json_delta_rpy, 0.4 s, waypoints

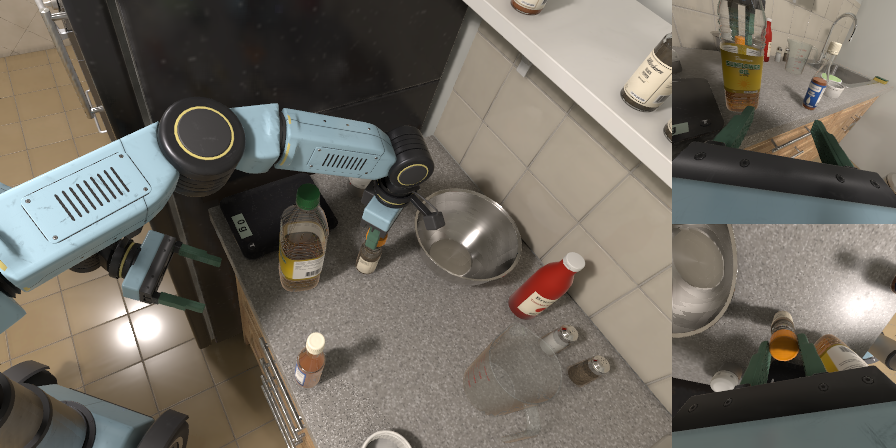R 468 -625 133, -1 0 -100, -97 25 1, 38. L 284 -364 93, 12 -97 -21, -99 -12 0, 80. Camera -10 -595 817, 57 6 -82, 28 -95 12

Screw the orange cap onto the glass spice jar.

{"right": {"position": {"x": 2.9, "y": 0.6, "z": -1.6}, "rotation": {"roll": 0.1, "pitch": -0.2, "yaw": 0.3}, "grip": 0.00}, "left": {"position": {"x": -0.8, "y": -0.3, "z": -0.4}, "rotation": {"roll": 0.0, "pitch": 0.0, "yaw": -0.1}}}
